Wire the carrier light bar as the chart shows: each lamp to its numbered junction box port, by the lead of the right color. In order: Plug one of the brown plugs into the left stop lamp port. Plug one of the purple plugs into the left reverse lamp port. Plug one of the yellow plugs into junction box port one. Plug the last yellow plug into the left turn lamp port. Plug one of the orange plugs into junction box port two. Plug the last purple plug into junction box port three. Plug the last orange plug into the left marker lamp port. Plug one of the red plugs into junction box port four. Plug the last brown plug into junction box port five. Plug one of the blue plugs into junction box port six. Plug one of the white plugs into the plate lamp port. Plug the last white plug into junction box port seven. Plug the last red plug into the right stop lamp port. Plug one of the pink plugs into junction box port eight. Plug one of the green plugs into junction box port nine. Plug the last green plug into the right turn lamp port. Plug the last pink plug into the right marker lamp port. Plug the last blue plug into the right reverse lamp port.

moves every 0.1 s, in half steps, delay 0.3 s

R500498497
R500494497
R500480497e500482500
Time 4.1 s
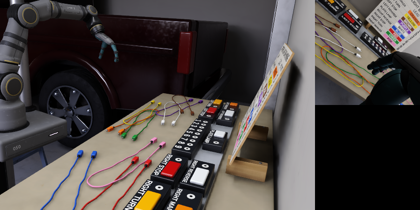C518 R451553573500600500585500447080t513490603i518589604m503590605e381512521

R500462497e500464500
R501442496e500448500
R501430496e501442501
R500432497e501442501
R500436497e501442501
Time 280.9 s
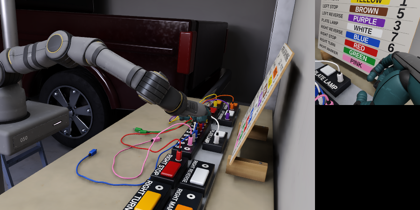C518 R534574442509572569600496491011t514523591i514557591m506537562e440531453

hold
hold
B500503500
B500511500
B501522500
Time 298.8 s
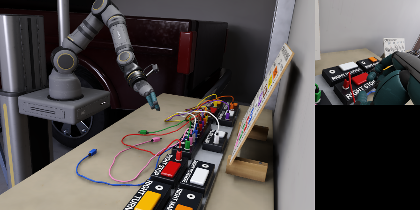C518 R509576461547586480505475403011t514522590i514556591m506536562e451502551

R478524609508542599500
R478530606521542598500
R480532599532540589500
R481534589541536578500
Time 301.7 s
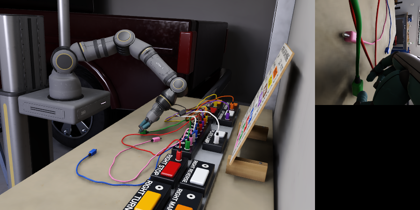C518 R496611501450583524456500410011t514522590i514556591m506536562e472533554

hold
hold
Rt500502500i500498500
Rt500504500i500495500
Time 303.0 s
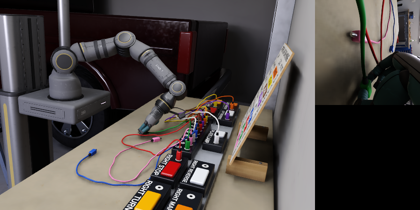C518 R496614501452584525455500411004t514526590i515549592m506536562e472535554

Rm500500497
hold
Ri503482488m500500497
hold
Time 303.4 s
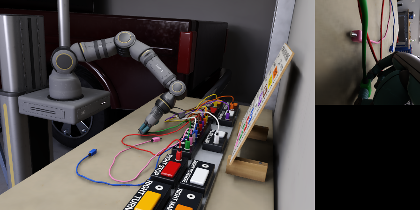C518 R496613501452584525455500411003t515527590i516549592m506536558e472534554

hold
Rm500501498
R499498499
R499478499
R499454499
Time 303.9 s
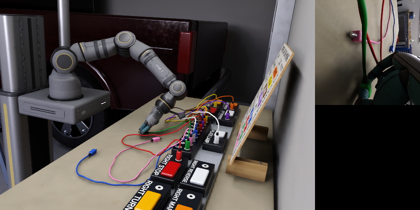C518 R496613501452584525455500411003t514527590i515549592m506536555e472535554

R501416499499500499500
R500390500494498497500e473444521
R501388501482492490500
R501404504470484481500
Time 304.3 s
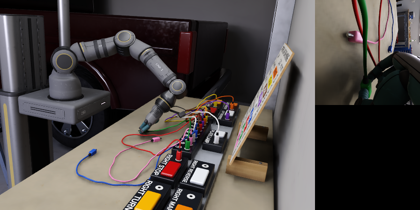C518 R496611501452584525455500411003t514527590i515549592m506537553e472533554

R504428507459478470500
R507446510452472457500
R511456511449468443500
R517460514451464430500
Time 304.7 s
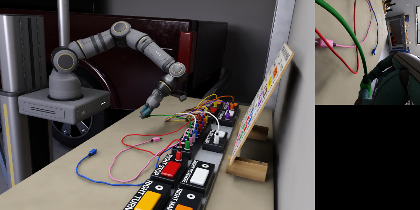C518 R496595501455588517458496410003t514527590i515549592m506537553e467524559

R521464518459462419500
R525468520469462415500
R527472519482462414500
R527478516493466419500
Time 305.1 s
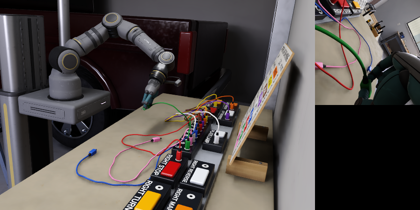C518 R499588501480597486469481407003t514527590i515549592m506537553e454516574

R527482513503468426500
R527486510510472436500
R524490507514476446500
R523494506517478452500
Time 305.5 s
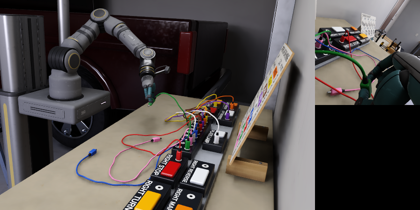C518 R504583504527593474479479405003t514527590i515549592m506537553e439513586

R521496504519480459500
R520496503519482465500
R513496501514488475500
R508498500
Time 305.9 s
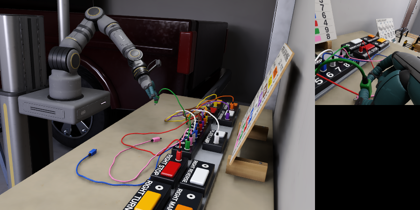C518 R509581506558580485487490401003t514527590i515549592m506537553e434511587

hold
hold
hold
Rt504518489m500501499
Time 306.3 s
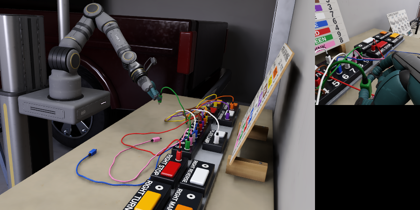C518 R512580507571571496494500400003t514527590i515549592m506537553e433508584

hold
hold
hold
R500502497
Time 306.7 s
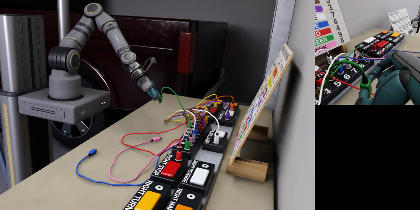C518 R512580507571570496495500400003t514527590i515549592m506538553e434507583

hold
hold
hold
hold
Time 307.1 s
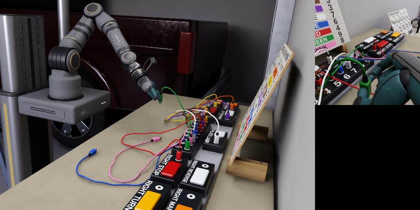C518 R512580507571570496495500400004t516527591i515549592m506538552e434507583

B500497500
B501488500
B503474500
B504460500
B505450501
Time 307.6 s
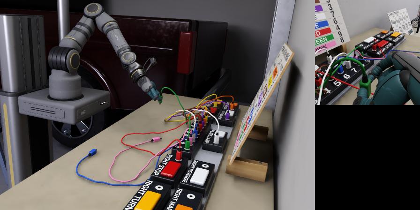C518 R512581507571570496495500400004t516527591i515549592m506538552e434508583

B506442501
B506437500
B506435500
B506438501
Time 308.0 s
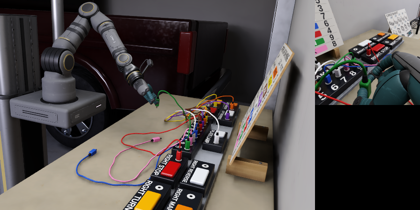C518 R508581492571570496495500400004t516527591i515549592m506538552e430507569

B506443501
B505452500
B504463500
B502477500
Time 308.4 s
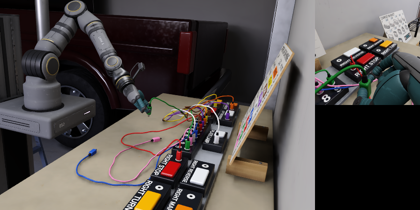C518 R502581467571570496495500400004t516527591i515549592m506538552e423508544

B501490500
hold
hold
hold
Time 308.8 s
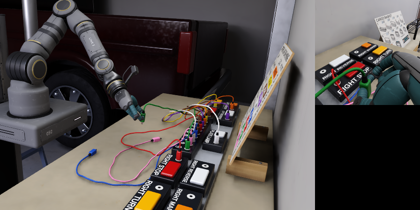C518 R498581451571570497495500400004t516527591i515549592m506538552e419508528

hold
B500499500
B501490500
B503475500
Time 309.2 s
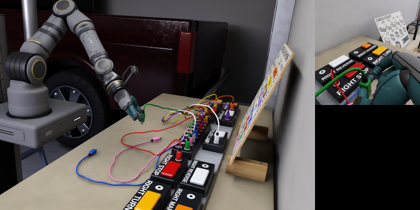C518 R498581452571570496495500400004t516527591i515549592m506538552e419508528

B505459500
B506449500
B507445500
B506449500
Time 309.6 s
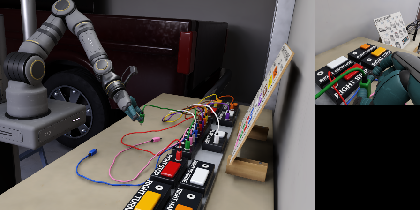C518 R497581448571570496495500400004t516527591i515549592m506538552e418508523

Rt501519489i504483487 B505459500
B503474500
hold
hold
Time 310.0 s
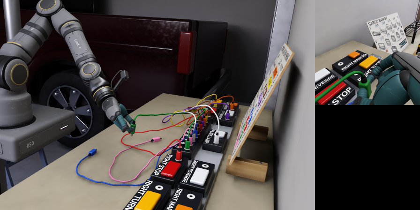C518 R492581426571570496495500400004t516527591i515549592m506538552e413508503

hold
hold
hold
hold
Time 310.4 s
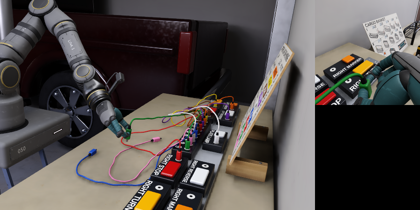C518 R490581420571570496495500400004t515527591i515549592m506538552e411508496

hold
R499502479
R496504456
R496506428500498500500
R496508411500494500500
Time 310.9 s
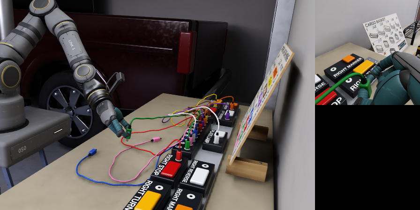C518 R490581420571570496495500400004t515527591i515549592m506538552e411508496

R502510411500482500500
R507508422501468501500t503519488i504481487
R513506436501458499500e527458371
R516502451501452499500e519466377
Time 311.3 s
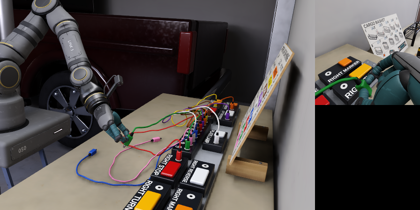C518 R490582412571570497496500400003t514528591i515549592m506538552e417506490

R519500462501450499500e517480393
R521500470501448499500
R523504475501448499500
R524506476501448499500
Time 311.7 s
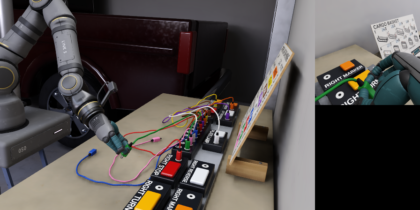C518 R492583402570570510514500401003t514528591i515548592m506538552e423500472

R524508479501448499500
R526510483503448500500
R527512485501448501500
R528512486501448501500
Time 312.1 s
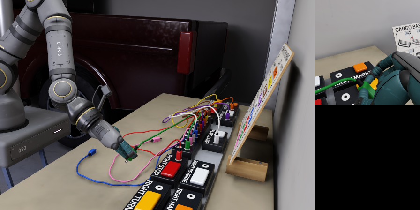C518 R495584398566570528540499409003t514527591i515548592m506538552e426500459

R528514489501450501500
R527516490501450501500e544556451
R528520494503450500500
R527522493500448500500
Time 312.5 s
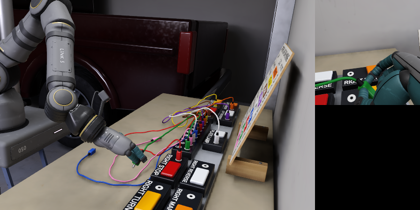C518 R499585397555570545564499423003t515528590i515548592m506538552e433505450

R528528494501448499500
R527536496501450499500
R523546497501462499500
R518550499500474500500
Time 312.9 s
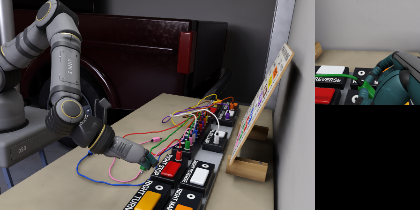C518 R503588396541570558582500443003t515528590i515548592m506538552e439513442

R511540500500486500500
hold
hold
hold
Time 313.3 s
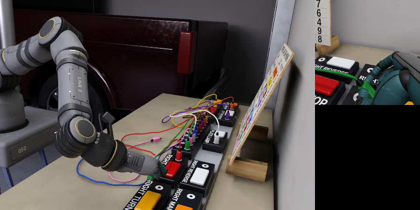C518 R507594396526570566593500463003t515528591i515548592m506538552e443524434

hold
hold
R506496506510500496500
R510494513518500493500
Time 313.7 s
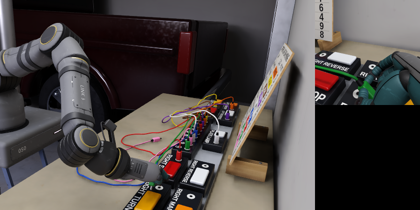C518 R507597396525570567594500466003t514527591i515548593m506538552e444526433

R514492520526500489500
R515494521531500486500
R514496520534500486500
R513502516534500486500
R508506511528500489500
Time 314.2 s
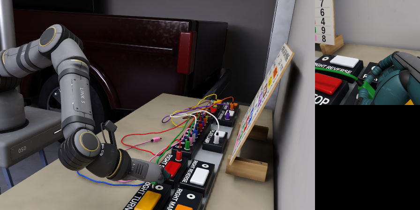C518 R509597397526565572594500466003t514527591i515548593m506538552e444527431

R506510509521500490500
hold
hold
hold
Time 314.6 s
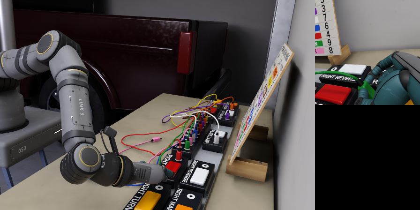C518 R511596401531549582594499466003t514527591i515548593m506538552e443531427

R500500500
hold
hold
hold
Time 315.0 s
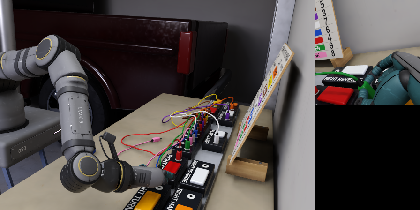C518 R511597401532544584594498465004t514527591i515548593m506538552e443533426

hold
hold
R499498501
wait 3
R500502497t502520489i505481485
R500506497
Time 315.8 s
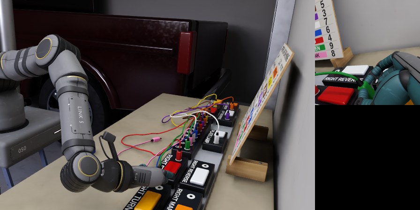C518 R511597402532544584594498465004t514527591i515549593m506538552e444533426

R500510497
R501512499
R500512500
R500510500
R500506497496500501500
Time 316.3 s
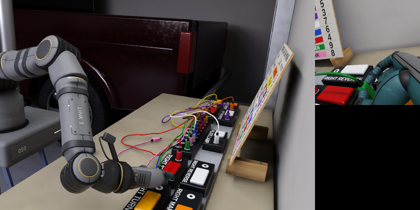C518 R511598401532544584594498465004t514527591i515548593m506538552e444533426

R500504494489502503500
R497504492484502504500
R496504490482502504500
R497504489482502504500
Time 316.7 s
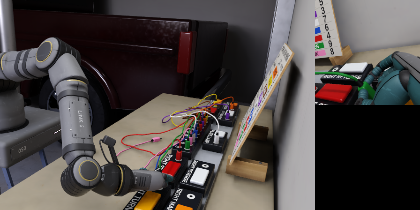C518 R512599401532544584594498465004t514527591i515548593m506538552e444534426

R499506490480502506500
R499506490482502507500e507494518
R497508489482502507500
hold
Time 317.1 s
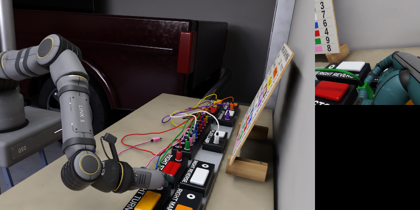C518 R511599400532552579594496465004t514527591i515548593m506538552e444532427

R497506492492500503500
hold
hold
hold
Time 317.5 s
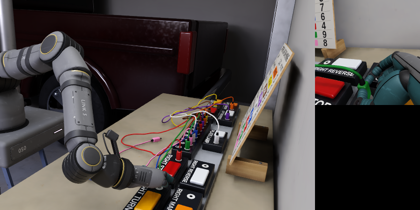C518 R511600399531560574593496464004t515526591i515548593m506538552e445531430

R497506497501500501500
R499508499
R499510499503500500500
R499514499
R497518497t500521487
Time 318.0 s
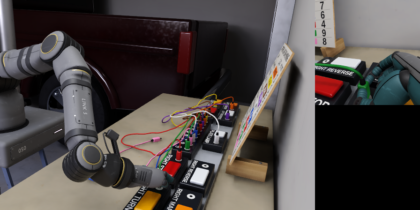C518 R511600399530561573593496465004t516527591i515548593m506538552e445531430

R497520497
R497524497
R499524499t499520488
R500524500
